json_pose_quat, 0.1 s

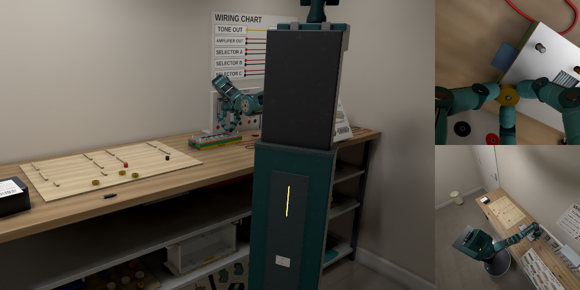R 448 449 57, 0 1 -100, -88 47 0, 21, tips 0 -19 150, 17 10 151, -15 9 151. Base. Camera -1172 -204 503, 87 39 -29, 41 -91 2
{"arm": {"position": [0.448, 0.449, 0.057], "rotation": [0.001, -0.517, 0.856, 0.003], "gripper": 0.021, "thumb": [0.000, -0.019, 0.150], "index": [0.017, 0.010, 0.151], "middle": [-0.015, 0.009, 0.151]}, "base": [0.000, 0.000, 0.000]}

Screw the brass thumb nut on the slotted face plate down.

{"arm": {"position": [0.447, 0.449, 0.057], "rotation": [0.000, -0.686, 0.727, 0.003], "gripper": 0.019, "index": [0.017, 0.009, 0.150], "middle": [-0.014, 0.008, 0.150]}}
